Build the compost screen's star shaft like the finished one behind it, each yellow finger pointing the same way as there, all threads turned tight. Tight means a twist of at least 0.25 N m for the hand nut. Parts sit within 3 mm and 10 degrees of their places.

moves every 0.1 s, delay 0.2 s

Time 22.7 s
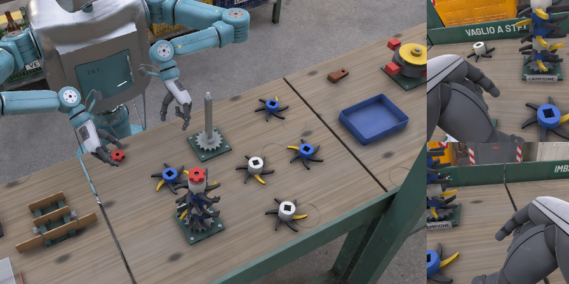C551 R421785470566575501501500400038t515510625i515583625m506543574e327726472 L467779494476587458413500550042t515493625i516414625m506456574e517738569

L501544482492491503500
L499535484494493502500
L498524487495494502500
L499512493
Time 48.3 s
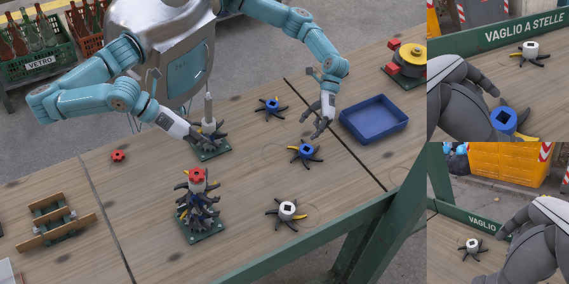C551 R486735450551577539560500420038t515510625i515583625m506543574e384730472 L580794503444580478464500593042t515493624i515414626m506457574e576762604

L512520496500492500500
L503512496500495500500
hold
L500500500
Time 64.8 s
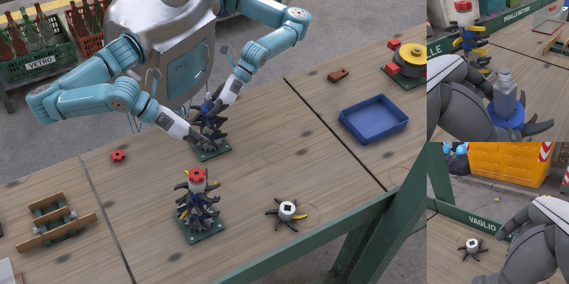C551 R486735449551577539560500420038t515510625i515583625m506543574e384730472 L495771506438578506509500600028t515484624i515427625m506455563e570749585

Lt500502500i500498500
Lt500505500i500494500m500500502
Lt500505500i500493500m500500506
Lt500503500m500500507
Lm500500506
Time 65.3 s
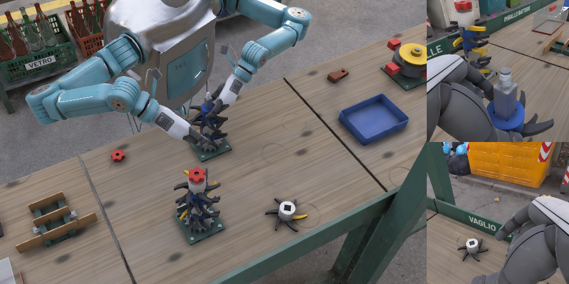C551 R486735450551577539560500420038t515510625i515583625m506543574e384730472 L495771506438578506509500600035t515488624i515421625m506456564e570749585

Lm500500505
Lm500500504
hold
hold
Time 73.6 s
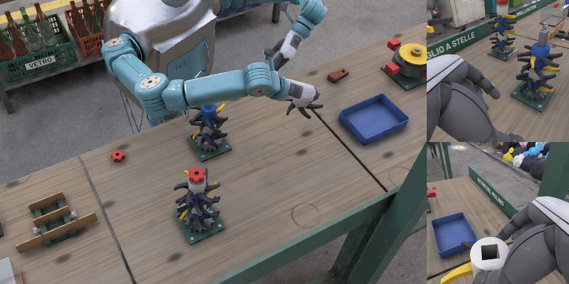C551 R562739487522579558594499465027t515517624i515573625m506545563e459722471 L544762548438578506509500600038t515490624i515417625m506457574e579749637

hold
B498496502
B494489506
B489481510
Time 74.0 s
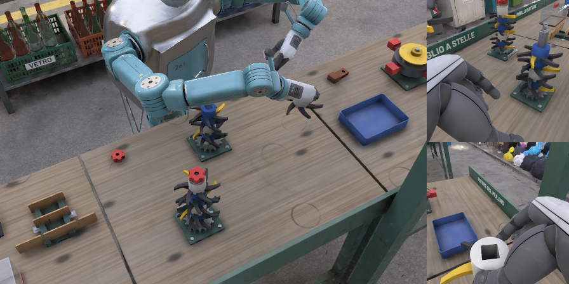C551 R562739487522578558594500465027t515517624i515573625m506545563e459722472 L544762548438578506509500600038t515490624i515417625m506457574e579749637

B484473514
B480466518
B477460521
B475454524
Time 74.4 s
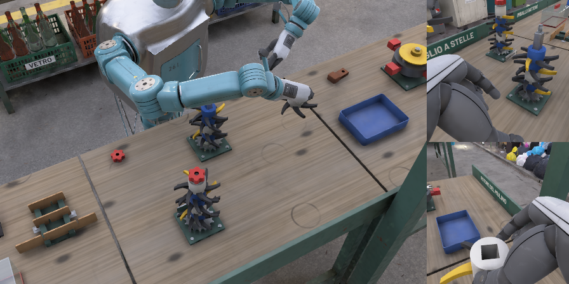C551 R559739488520578559594500467027t515517624i515573625m506545563e454722469 L539762548438578504507500600038t515490624i515417625m506457574e570749638

B472450527
B470446529
R499499500 B469443530
B468441531
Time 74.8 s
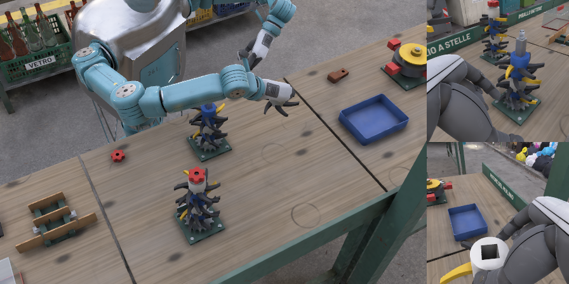C551 R543739489516578560597500475027t515517624i515573625m506545563e442722463 L519762547438578499499500600038t515490624i515417625m506457574e545749639

B467441531
B467441531
B468443530
B470446529
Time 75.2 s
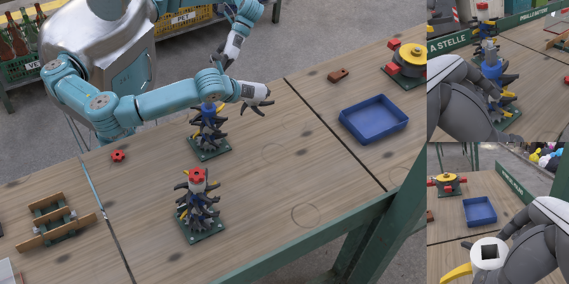C551 R525739489510578561599500484027t515517624i515573625m506545563e427722453 L495762544438578493489500599038t515490624i515417625m506457574e512749639

B472449527
B474453524
B477459521
B481465519
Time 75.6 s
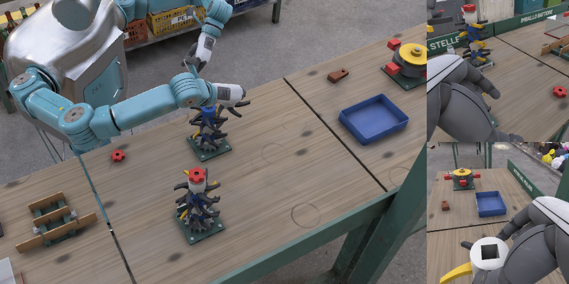C551 R509739487505578562600500492027t515517624i515573625m506545563e413722443 L475762540439578488481500598038t515490624i515417625m506457574e482749635

B484472515
B488480511
B492487507
hold
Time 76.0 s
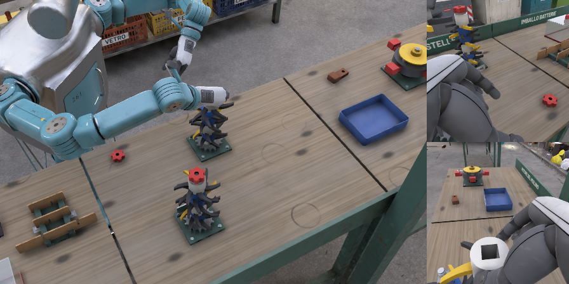C551 R496739485501578562600500499027t515517624i515573625m506545563e405722435 L459762535440578484475500597038t515490624i515417625m506457574e462749631

hold
hold
hold
hold
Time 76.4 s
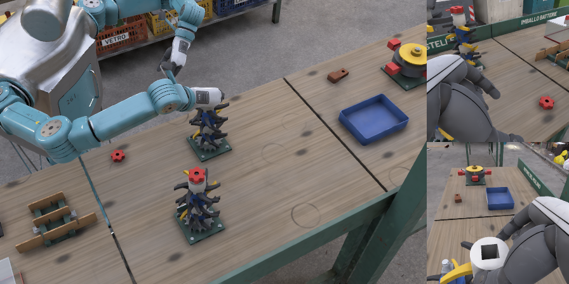C551 R494739484500578562600500500027t515517624i515573625m506545563e403722433 L456762534440578483474500596038t515490624i515417625m506457574e458749630

hold
hold
R500500509
R500500519
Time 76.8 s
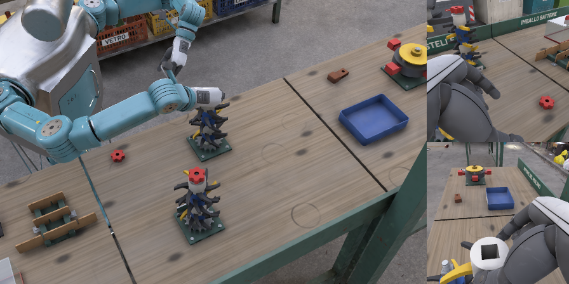C551 R494739484500578562600500500027t515517624i515573625m506545563e403722433 L456762534440578483474500596038t515490624i515417625m506457574e458749630

R500500529
R500500533
R500499532
R500500526
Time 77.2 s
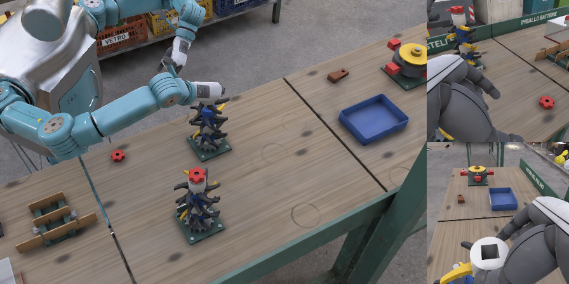C551 R494739492500578562600500500027t515517624i515573625m506545563e405721435 L456762534440578483474500596038t515490624i515417625m506457574e458749630

R500503518
R500506512
R500511506
R500515503
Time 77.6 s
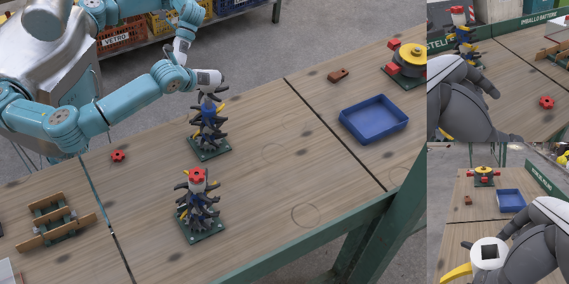C551 R494739503500578562600500500027t515517624i515573625m506545563e407719440 L456762534440578483474500596038t515490624i515417625m506457574e458749630

R500517501
R500517500
R500518499
R500518499
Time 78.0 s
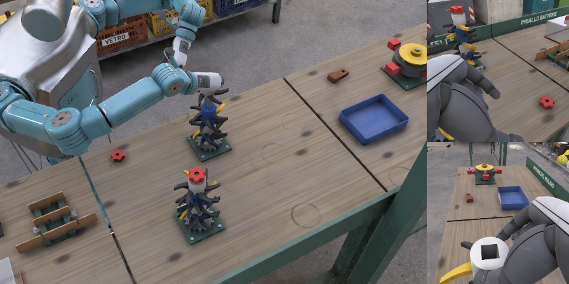C551 R494745505500578562600500500027t515517624i515573625m506545563e408722439 L456762534440578483474500596038t515490624i515417625m506457574e458749630

R500522500e500507497
R500524500e500507497
R500521500
R500515500t501516497i502485497
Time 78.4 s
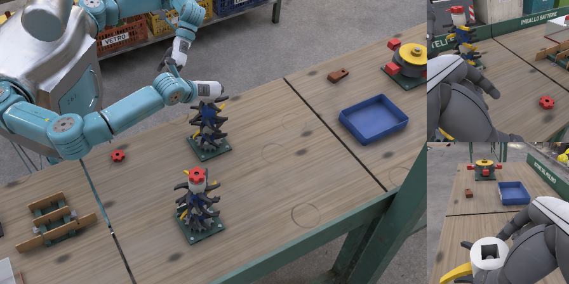C551 R494754505500578562600500500027t515517624i515573625m506545563e408725438 L456762534440578483474500596038t515490624i515417625m506457574e458749630

R500508500t500505499i500495499
Rt500499500i500501500
Rt500499500i500501500
Rt500498500i500502500
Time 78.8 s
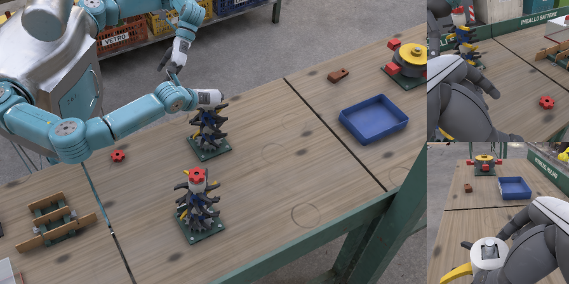C551 R494760505500578562600500500027t515517624i515573625m506545563e408728437 L456762534440578483474500596038t515490624i515417625m506457574e458749630

Rt500498500i500502500
Rt500495500i500507500m500500502
Ri500507500m500499506
Rt500497500m500498507
Rt500499500m500499507
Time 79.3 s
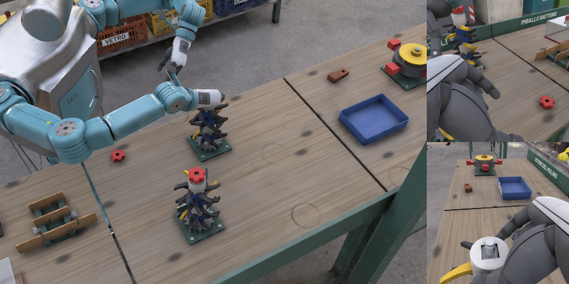C551 R494761505500578562600500500035t515512624i515580625m506544564e408728437 L456762534440578483474500596038t515490624i515417625m506457574e458749630

Rm500500505
hold
Rm500501502
hold
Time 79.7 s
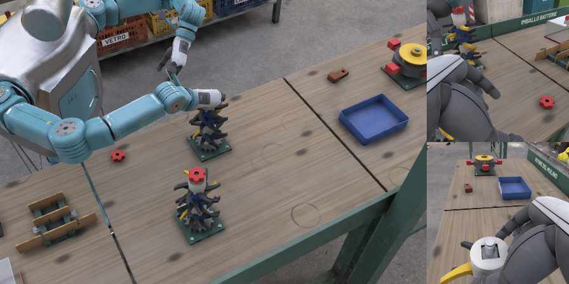C551 R494761505500578562600500500038t515510624i515583625m506543573e408728437 L456762534440578483474500596038t515490624i515417625m506457574e458749630

hold
R500494491 L494506492501500497500t500498500i500501500
R500487480 L486512482502499493500
R500481468 L479518471503499490500t500499500
R498476462 L474523465503498487500
